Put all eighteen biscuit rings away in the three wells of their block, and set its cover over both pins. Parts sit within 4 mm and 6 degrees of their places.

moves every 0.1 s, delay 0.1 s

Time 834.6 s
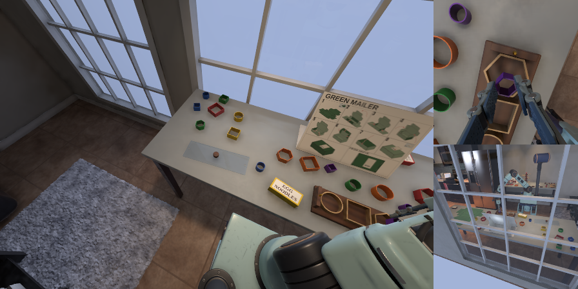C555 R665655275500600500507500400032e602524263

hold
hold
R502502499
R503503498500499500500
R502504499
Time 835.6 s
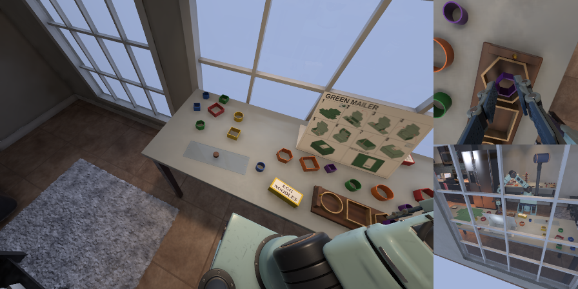C555 R665661274500600500508500400032e605528264

R500510500
R500507500
R500504500
hold
hold
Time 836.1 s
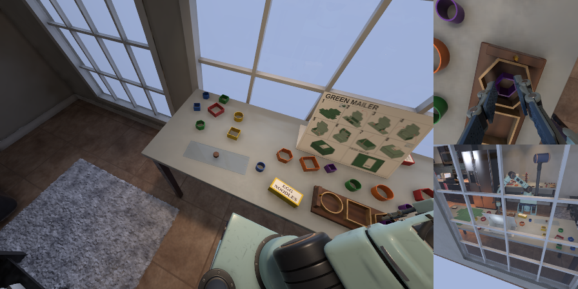C555 R666664274500600500508500400032e607529264

R500500500500500500517
hold
hold
hold
hold
hold
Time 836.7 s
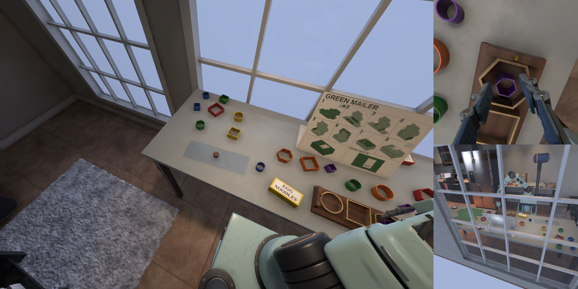C555 R665664274500600500508500400049e607529264

R500495500
R500486500
R505480502500499500500
R513480507
R524485513500499500500
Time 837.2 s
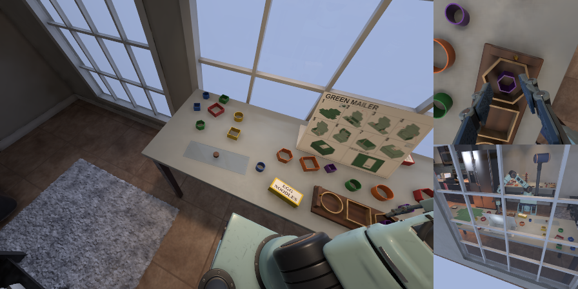C555 R668657276500600500509500400049e605527264

R534494519500499500500
R541500522500499500500
R544503523500499500500
R542505522500499500500
R536510519
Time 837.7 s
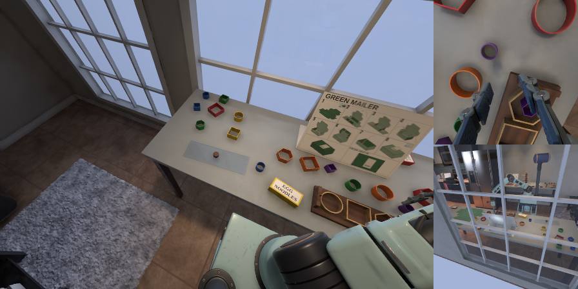C555 R689656287499600500511500401049e615542269

R528514515501499499500
R518516510501499499500
R510512505
hold
hold
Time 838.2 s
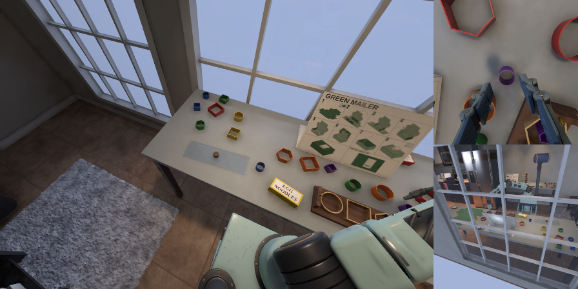C555 R698662292500600500512500401049e621554271

hold
hold
R502505499
R505509498
R504512498
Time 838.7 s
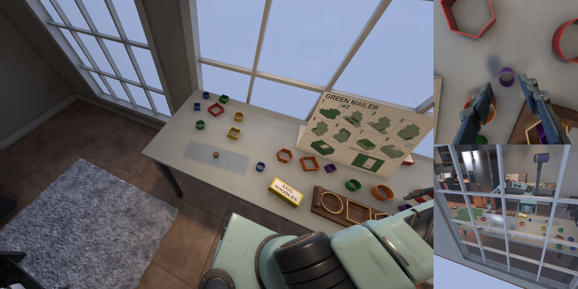C555 R699664291500600500512500401049e622556271

R502511499
R501509500
R501506500
R500503500
hold
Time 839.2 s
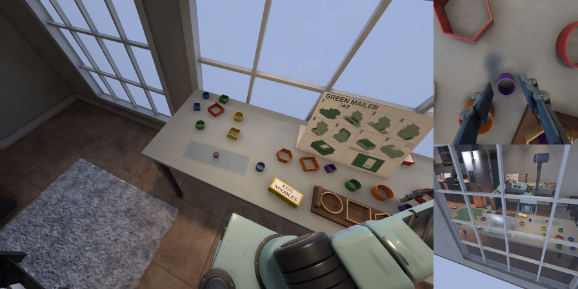C555 R699668291500600500512500401049e623559271

hold
hold
R500500500500499500473
hold
R500500500500500500500
hold
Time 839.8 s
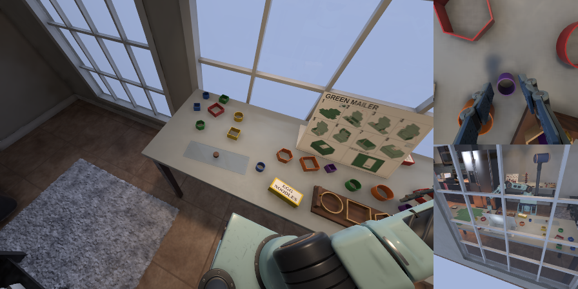C555 R699668291500600500513500401038e623559271

hold
hold
R500494500
R500484500
R492476500500501500500
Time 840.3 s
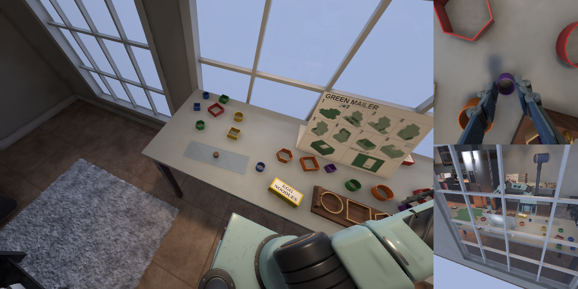C555 R699666291500600500513500401032e622557271

R478472501
R464474503
R453482503499501501500
R448491503
R447496504500501501500
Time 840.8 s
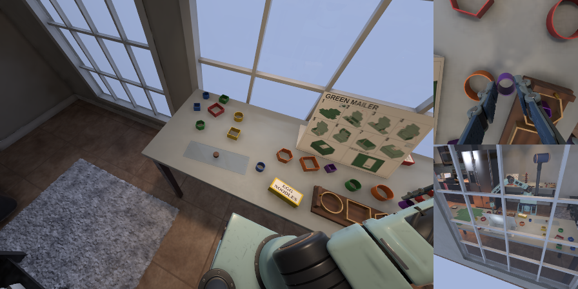C555 R682654292501600500511500401032e609535272

R446499504
R446500503499501501500
R447500503499501501500
R447500503
R447500503500501501500
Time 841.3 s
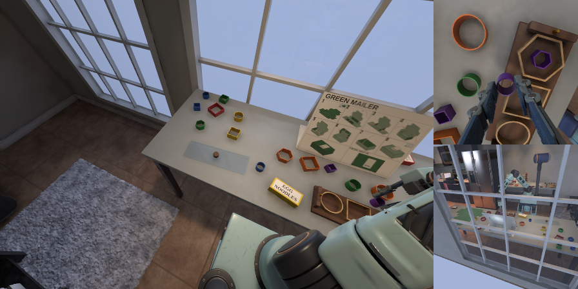C555 R653654294501600500509500400032e593520273

R446500503
R450500503500501501500
R455500503
R462501502499501501500
R473503501
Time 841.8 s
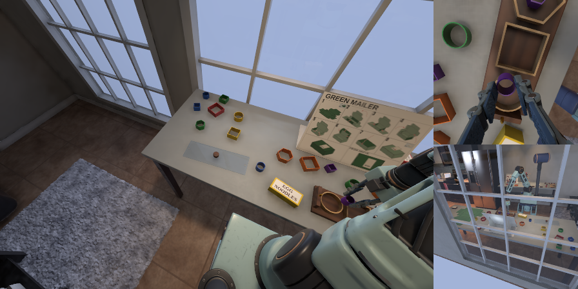C555 R626654296501600500507500400032e579512272

R484503501
hold
R499500500
hold
hold
